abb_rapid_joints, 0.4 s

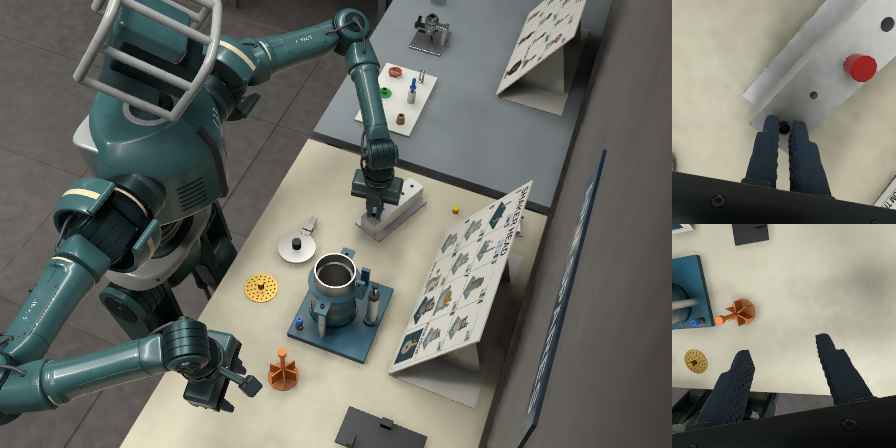R joints 138 88 -118 119 -73 92 27, 360 -357 1169, 15 22 -96, 13 -97 -20, 53. L joints 85 59 -109 113 -103 71 -26, 394 267 928, 0 2 -100, 99 13 0, 10. Torso joints 491. Base. Camera 680 -784 2294, -21 57 -79, 92 38 3
T_ROB_R: MoveAbsJ [138.2,87.9,-118.3,118.8,-72.6,92.4,26.6], vmax, fine, tool0;
T_ROB_R: g_MoveTo 53.1;
T_ROB_L: MoveAbsJ [85.4,59.0,-109.4,113.0,-102.5,70.8,-25.6], vmax, fine, tool0;
T_ROB_L: g_MoveTo 10.3;
Set_torso [490.5];
Set_base [0.0,0.0,0.0];

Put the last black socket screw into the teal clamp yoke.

T_ROB_L: MoveAbsJ [86.1,59.4,-109.0,113.6,-101.8,71.7,-25.7], vmax, fine, tool0;
T_ROB_L: g_MoveTo 0.4;
